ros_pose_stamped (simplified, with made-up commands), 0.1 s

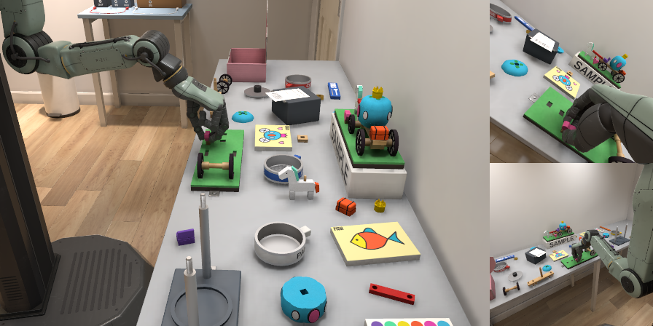R 472 -130 48, 0 0 -100, 98 -22 0, 9, tips 20 41 148, 31 69 150, 8 69 150, -14 51 69. Base. Camera 382 -1191 558, 15 86 -49, 98 -17 0
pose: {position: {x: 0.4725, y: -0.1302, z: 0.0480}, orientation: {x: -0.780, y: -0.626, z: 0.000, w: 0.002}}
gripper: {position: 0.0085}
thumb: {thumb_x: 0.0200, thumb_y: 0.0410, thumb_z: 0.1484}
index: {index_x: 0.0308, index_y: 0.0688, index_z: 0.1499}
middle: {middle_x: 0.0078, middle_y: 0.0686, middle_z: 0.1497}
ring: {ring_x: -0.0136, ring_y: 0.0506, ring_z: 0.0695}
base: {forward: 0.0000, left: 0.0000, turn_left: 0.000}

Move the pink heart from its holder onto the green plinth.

pose: {position: {x: 0.4723, y: -0.1298, z: 0.0457}, orientation: {x: -0.780, y: -0.626, z: 0.000, w: 0.001}}
gripper: {position: 0.0000}
thumb: {thumb_x: 0.0202, thumb_y: 0.0471, thumb_z: 0.1468}
index: {index_x: 0.0306, index_y: 0.0662, index_z: 0.1489}
middle: {middle_x: 0.0080, middle_y: 0.0656, middle_z: 0.1486}
ring: {ring_x: -0.0136, ring_y: 0.0507, ring_z: 0.0695}
base: {forward: 0.0002, left: 0.0000, turn_left: 0.000}
